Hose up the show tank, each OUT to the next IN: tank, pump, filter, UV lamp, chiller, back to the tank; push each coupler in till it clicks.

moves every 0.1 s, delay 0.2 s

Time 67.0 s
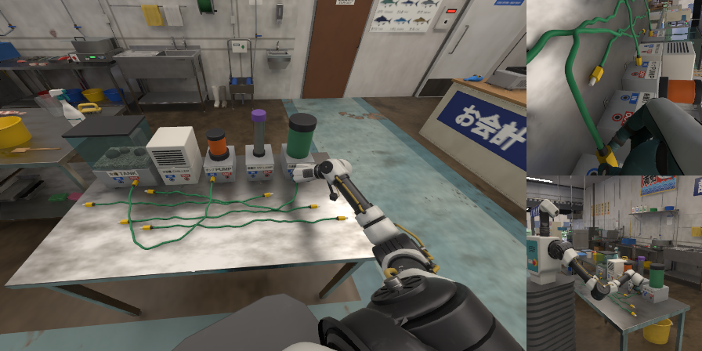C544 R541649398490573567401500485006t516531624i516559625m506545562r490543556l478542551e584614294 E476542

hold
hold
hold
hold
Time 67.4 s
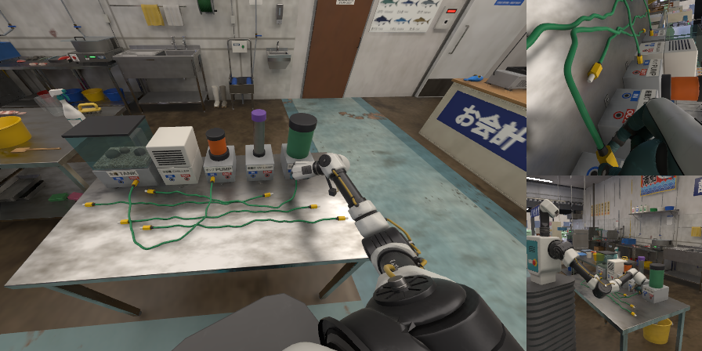C544 R541650400489575565401500484006t516531624i516559626m506545562r490543556l478542551e581614297 E476542

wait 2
R499499499
R500508500498498499500
R500516501495497499500
R500518504494497499500
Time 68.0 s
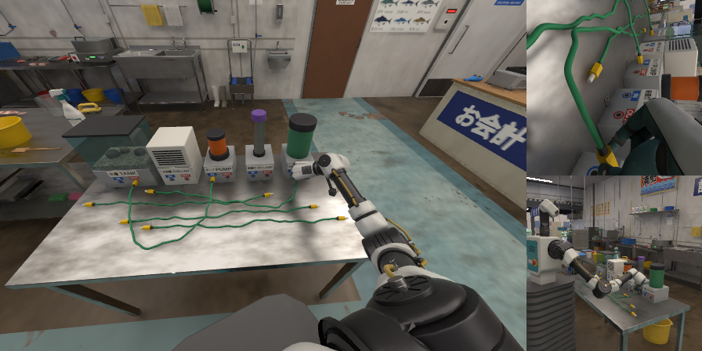C544 R540650401490575565401500484006t516531624i516559626m506545562r490543556l478542551e580615297 E476542

R499514507494497500500
R499507505496498500500t499514496i503485495
Rt499516495i503483494
Rt499514496i503484495
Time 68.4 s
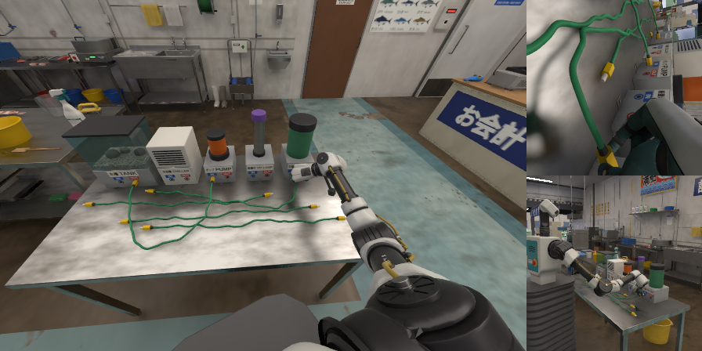C544 R541657402488580559402499480006t516531624i516559626m506545562r490543556l478542551e574614302 E476542

Rt499512496i502486495
hold
Rt499513496i502485494
Ri502487495
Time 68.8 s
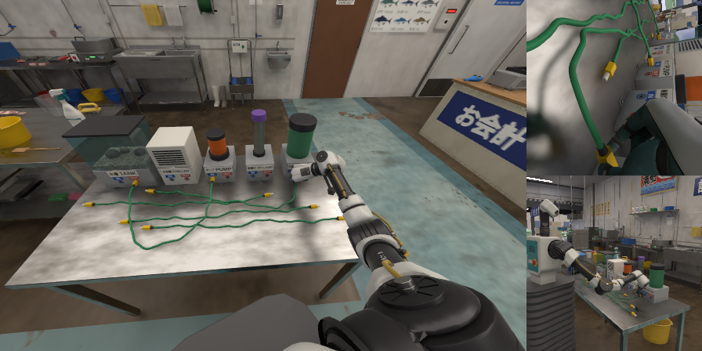C544 R541658403487581558402499480006t515531624i516560626m506545562r490543556l478542551e572614303 E476542

Rt499513497
hold
R499498500501501500500
R498499501502502500500
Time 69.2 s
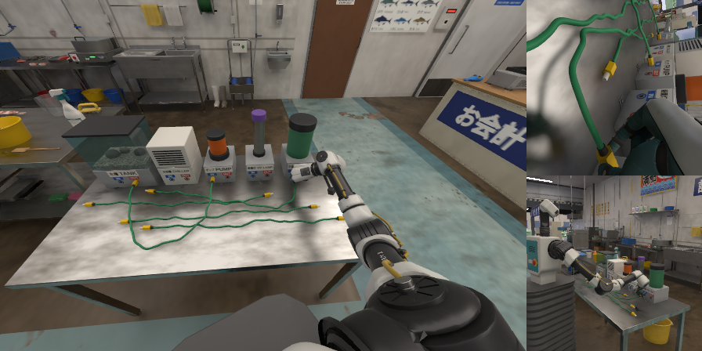C544 R541658403487581557402499480006t515531624i516559625m506545563r490543556l478542551e572614303 E476542

R498499501502502500500
R498499501502502500500
R499498503
R499498505
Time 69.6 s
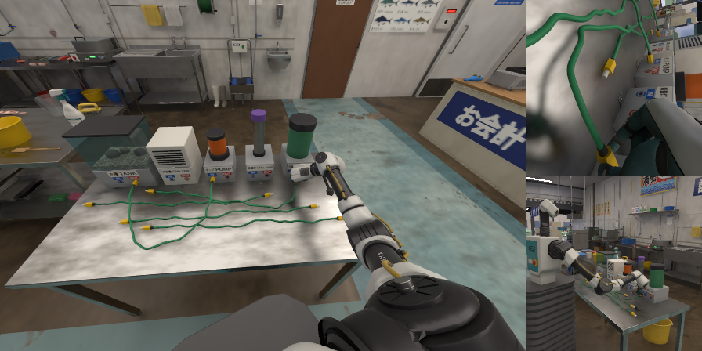C544 R540658404489580559402499482006t515531625i516560625m506545563r490543556l478542551e572615303 E476542

R499496505t499514496i503485495
R499496505t498513496i502486496
R499495505
R499496505t499512496i502486495
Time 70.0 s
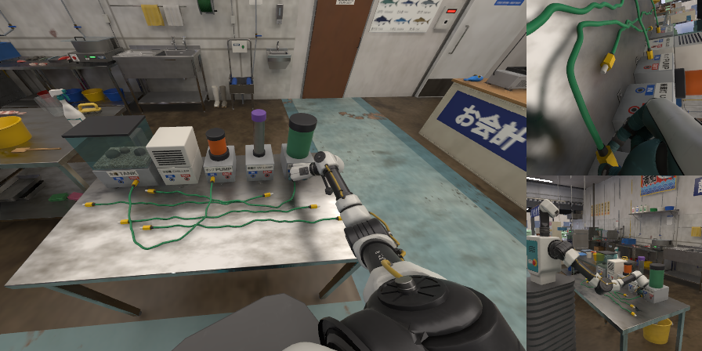C544 R540658406489579560401499483006t515531625i516559626m506545563r490543556l478542551e570614304 E476542

R499496505t499513496i503484494
R499497506t499516495i504482493
Rt498519494i503480492
Rt498521492i503478490
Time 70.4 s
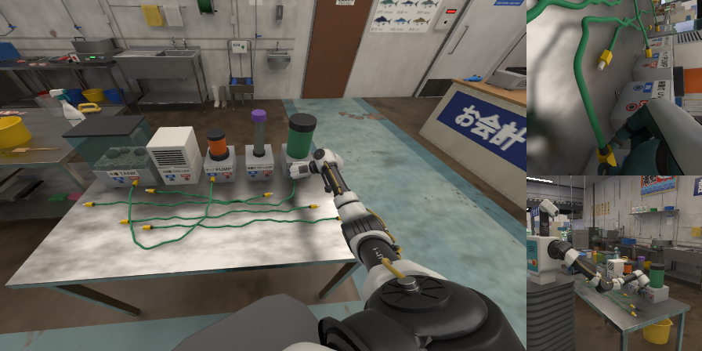C544 R540657408489579560401499483005t516532624i516560626m506545562r490543556l478542551e568613307 E476542

Rt498524491i503475489
Rt498526489i505473487
Rt498526490
Rt498515495i502484494
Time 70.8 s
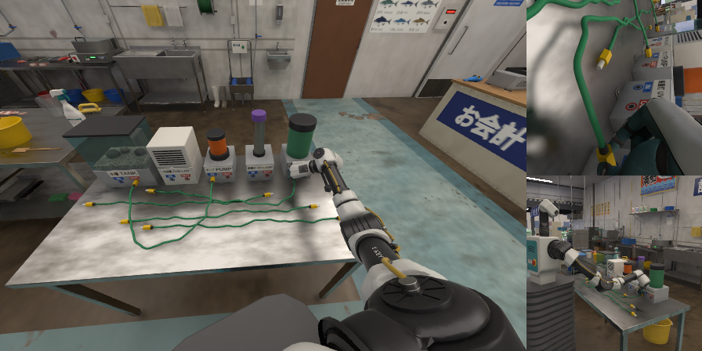C544 R540657409489580560401499483005t517532624i516559625m506545562r490543556l478542551e568613308 E476542

R499498501t500501500i499498500
R499498498t500498500i499502500
Rt500496500i500503500
R500499497502501500500t499494500i500506499m500500502r500499502l500499501
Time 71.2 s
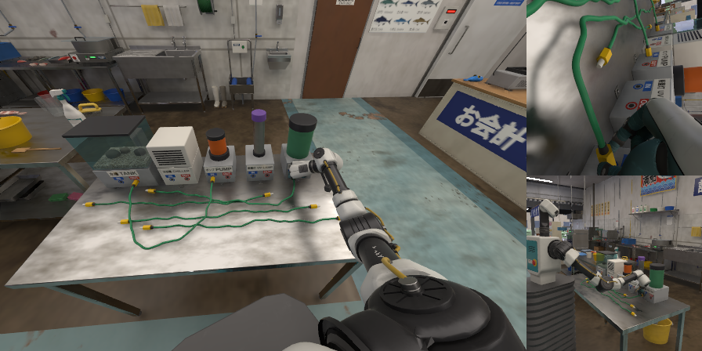C544 R540658408489579560401499483006t517531624i515561626m506545563r490543556l478542551e568613307 E476542

R501500494506503500500t499495500i500506499m500498504r500498504l500498504
R502502491509504501500t499498500m500498508r500497504l501497504
R502503488510504501500t499500500i500501500m500499504r500499505l501499505
R502502486510504501500t499506500i500497500m500500507r500500507l501499506
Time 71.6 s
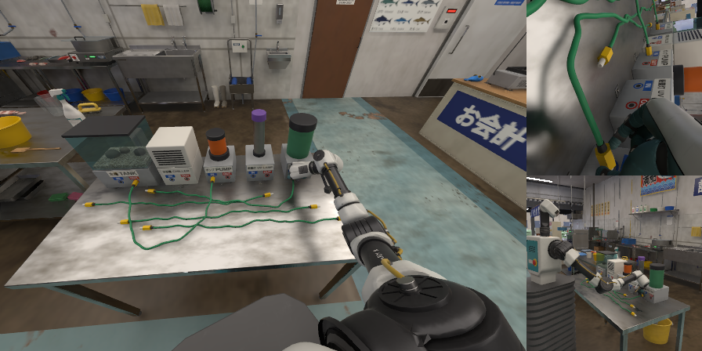C544 R540658407491576564401500486015t516526624i515567625m506544566r490541559l478540553e572616301 E476542

R501502484510504501500t499506500
R500500485509503501500t499505500i499496500
Rt500505500i500496500
Rt500504500i500496500
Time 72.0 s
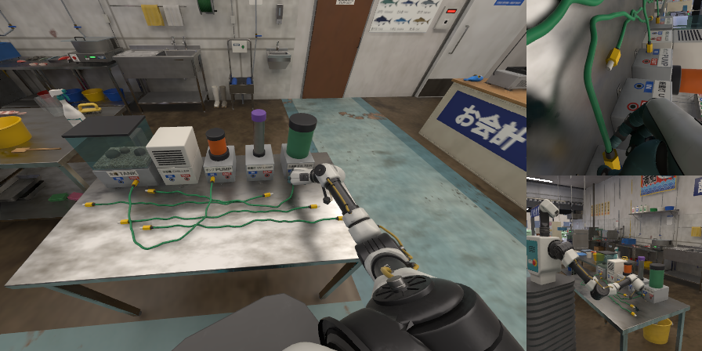C544 R541659403493568573400500491009t515530624i516566625m506543573r490540565l479539559e578619294 E476542

R499498499t500504500i501495500
Rt500505500i501495500
Ri501495500
Rt500505500i501494500
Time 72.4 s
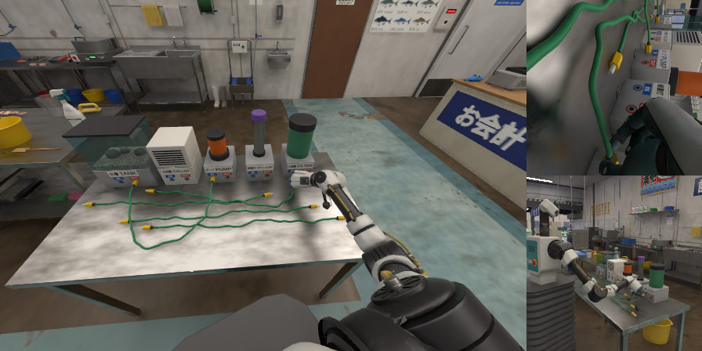C544 R541659401494564576400500492003t515535625i515562625m506543574r490541566l479539560e580620290 E476542

Rt499505500i500494500
Rt499506500i500493500
Rt500508499i500497499
Rt500509498i501491498
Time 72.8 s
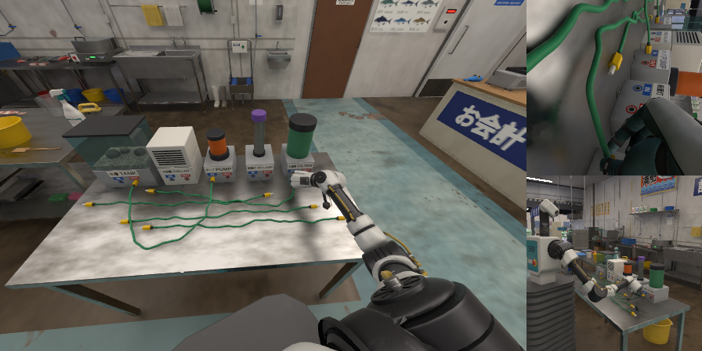C544 R541659401494565576400500492000t515538626i516559627m506543574r490541566l479539560e580620290 E476542

Rt502520493i504479493m500500498r500500498l500501498
Rt503529487i506468486m500500497r500500497l500500497
Rt503536483i506464482m500500497l501500497
R500499502m500500497r500500497l501500497
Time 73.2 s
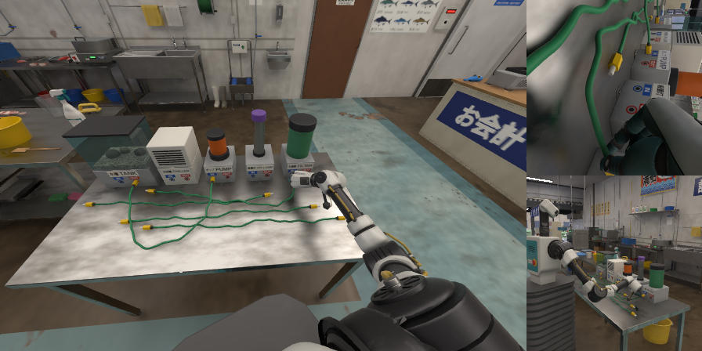C544 R541659401494565576400500492000t516538626i517558627m506543573r490541566l479539560e581620290 E476542

R499497506m500500497r500500497
R499495510t503534484i506467483m500500497l500500498
R498494512t502529488i505472488m500500497r500500497l500500498
R499495514t502523491i504477491m500500497l500501498
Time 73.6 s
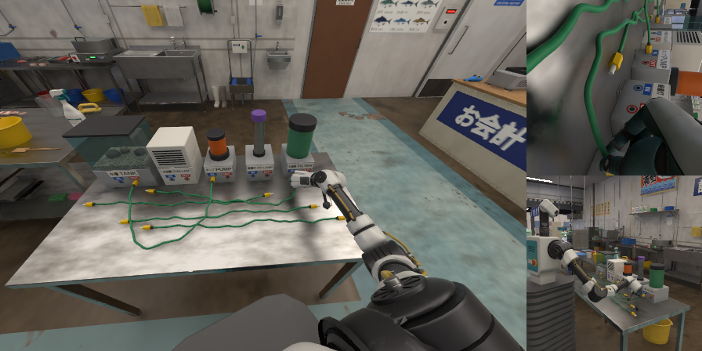C544 R541659402494565576400500492000t515538626i516557627m506544569r490541562l479539556e580620291 E476542

R499495515t500517494i502483494m500501498r499501498
R499495516t500513496i502487496m500500501r499501500l500501500
Rm500500503r500501502l500500502
Rr500500503
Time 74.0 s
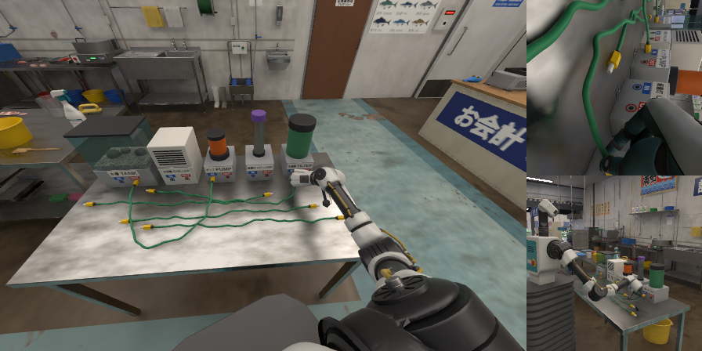C544 R541658404493566575400500491000t516538626i516557627m506544566r490541559l479540553e578619295 E476542

Rm500500502
hold
R499499508t495512496m500500501r500500501l501500501
R499499504t495507497i501491497m500500502r500500501
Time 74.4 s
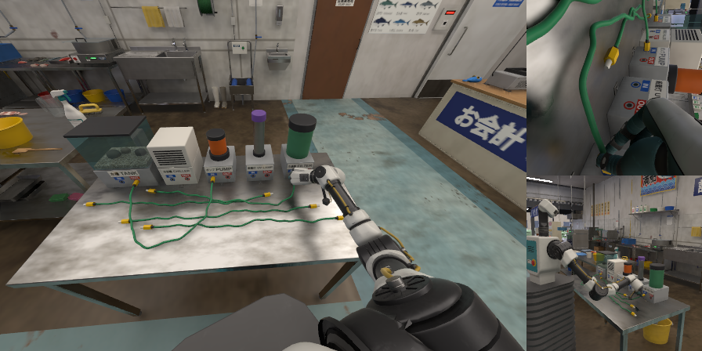C544 R541658405493566575400500491000t521540626i516557627m506544569r490541561l478540555e577619295 E476542

R499498499500500500500t494496499i500501499m500500503r500500502l500499502
R500498498t494488499i499509499m500500504r500500502l500499503
R499497498t495487499i499510498r500500502
R498489494500501501500i499510498m500500502r500500502
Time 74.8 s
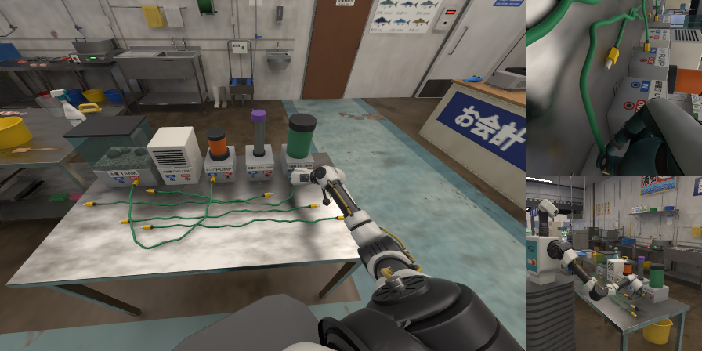C544 R541658404493566575400500491000t518538625i516558627m506544572r490541563l479539557e579619293 E476542

R496480491498502503500i499504500l500500501
R495479490495506506500t500499500r500499501
R494482491493510510500
R493486493491512512500i500499500
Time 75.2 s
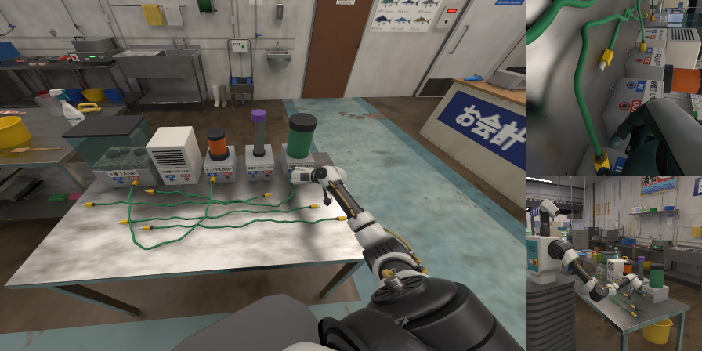C544 R541654402493566575400498493015t515526624i515568625m506544574r490541565l479539559e581618291 E476542

R492488494491512512500
R490489494491512513500
R489490494491512513500
R489491495490512513500
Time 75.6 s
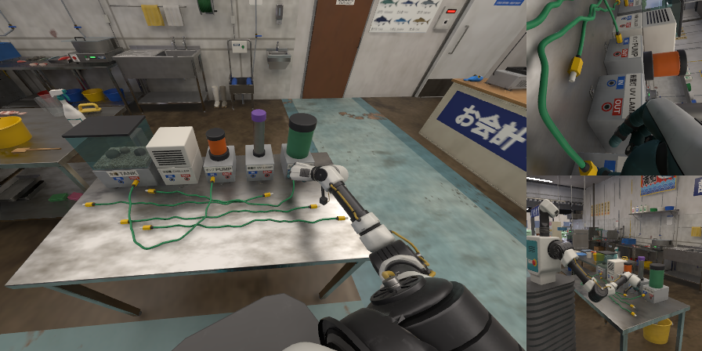C544 R538649399494574567402483509015t515526624i515568626m506544574r490540566l478539559e584618289 E476542

R488492495490512512500
R487493495491512512500
R486494495491512513500
R486495496491512513500
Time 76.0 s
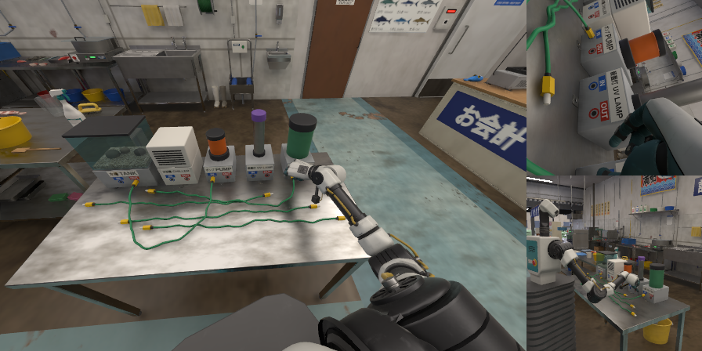C544 R533646397490582557411467531015t515526624i515568626m506544574r490540566l478539559e582620287 E476542

R486497496490512512500
R486497497491512512500
R485498497491513513500
R485499497491513513500
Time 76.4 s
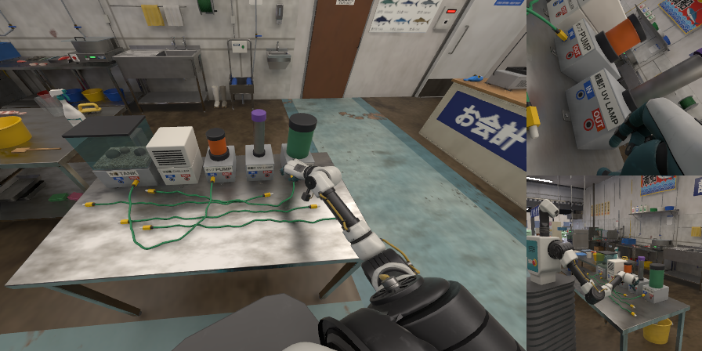C544 R528645395485586549422459548014t515526624i515568626m506544574r490540566l478539559e579623286 E476542

R485499497490512512500
R486500497490512512500
R486500497491512513500
R486501497491513513500
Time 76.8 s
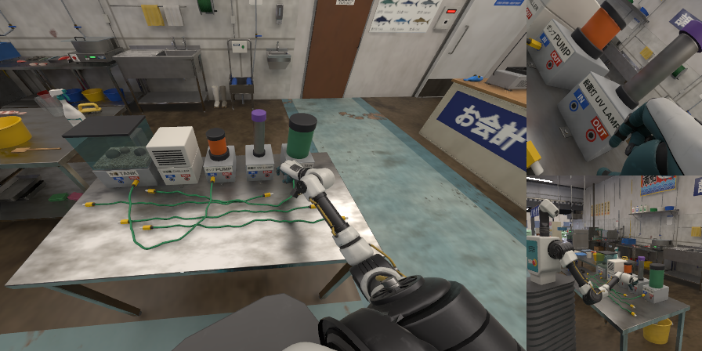C544 R522645394476589539443454568014t515526624i515568626m506544574r490540566l478539559e570628284 E476542

R486501497491512512500
R486502497490512512500
R486503497490512512500
R486503498491512513500
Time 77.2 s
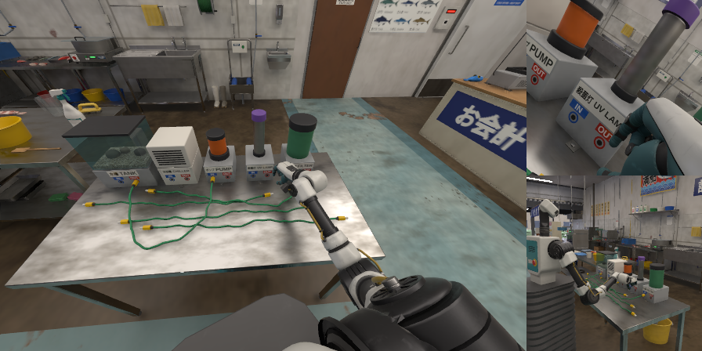C544 R516646393466588533464456582014t515526624i515568626m506544574r490540566l478539559e563632283 E476542

R486503498491512513500
R487503498491513512500
R487503497491513512500
R487503497491512512500
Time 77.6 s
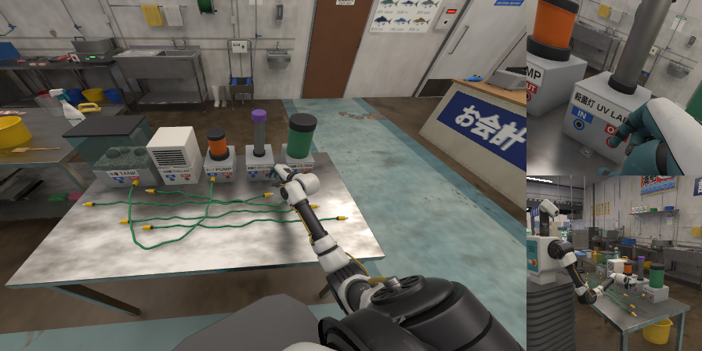C544 R510648392456585527487463592014t515526624i515568626m506544574r490540566l478539559e555635281 E476542

R488504498490512513500
R488504498490512513500
R489504498491512512500
R490503497491512512500
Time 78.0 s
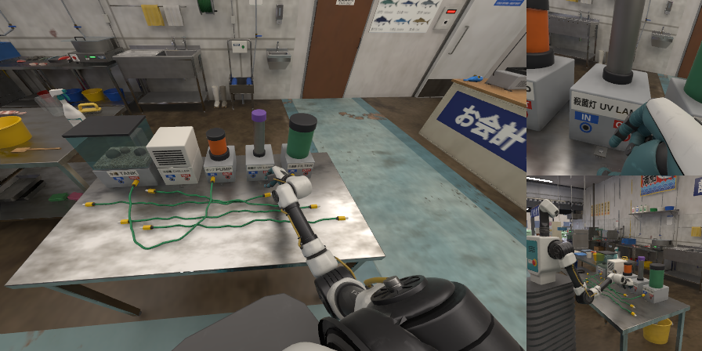C544 R506650392447581525506474596014t515526624i515568626m506544574r490540566l478539559e550636280 E476542

R490503497491512512500
R491503498491511511500
R493503498493510510500
R496501499495506506500
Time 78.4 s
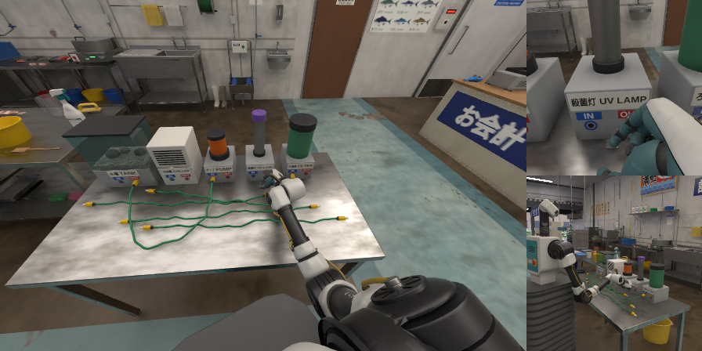C544 R501652391436573525528492596014t515526624i515568626m506544574r490540566l478539559e542637279 E476542

hold
R499498499500500500500
hold
hold
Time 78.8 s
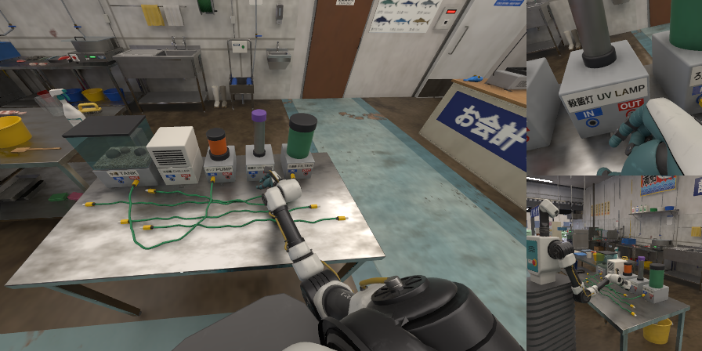C544 R499653391433570525535500594014t515526624i515568626m506544574r490540566l478539559e541637279 E476542

B501502501
B503508502
B507517505
R497498499 B512528508
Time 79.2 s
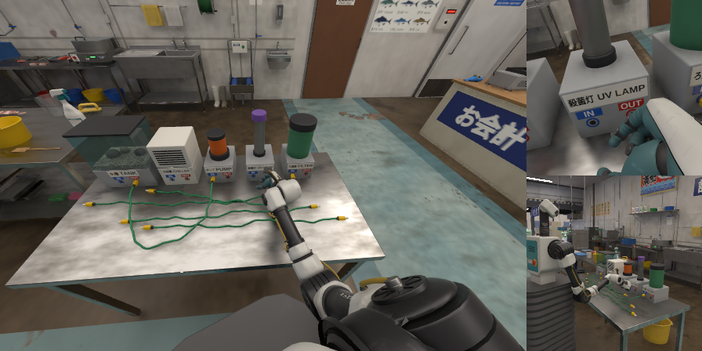C544 R499653391433570525535500594014t515526624i515568626m506544574r490540566l478539559e539637278 E476542

B516537511
B519545513
B521551516
B523557517
